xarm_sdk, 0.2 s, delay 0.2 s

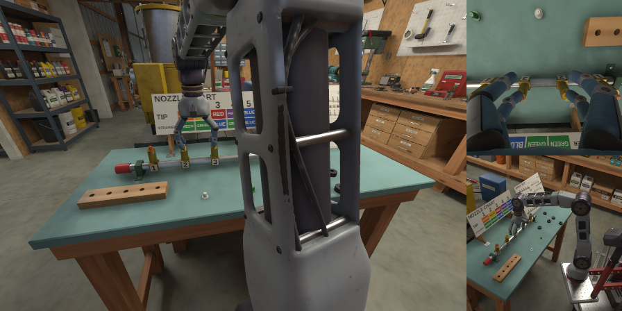R 775 -196 132, 4 -2 -100, 58 81 0, 83, tips 18 -51 147, 18 47 147, -18 46 147, -18 -46 147. Base. Head -47 27. Camera 312 123 366, 61 -65 -46, -73 -68 0
arm.set_servo_cartesian([774.5, -196.3, 131.5, 179.7, 2.8, 144.3])
arm.set_gripper_position(558)
arm.move_thumb(18.3, -51.3, 146.9)
arm.move_index(18.4, 47.5, 147.2)
arm.move_middle(-18.4, 45.7, 147.0)
arm.move_ring(-18.4, -46.3, 147.1)
base.move(0.0, 0.0, 0.0)
head.move(-46.8, 27.5)

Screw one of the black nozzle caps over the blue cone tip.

arm.set_servo_cartesian([699.0, -266.9, 128.7, 180.1, 2.2, 144.3])
arm.set_gripper_position(376)
arm.move_thumb(18.3, -38.7, 147.0)
arm.move_index(18.4, 30.6, 147.2)
arm.move_middle(-18.4, 33.4, 147.0)
arm.move_ring(-18.4, -30.0, 147.1)
base.move(-0.1, -0.1, 0.0)
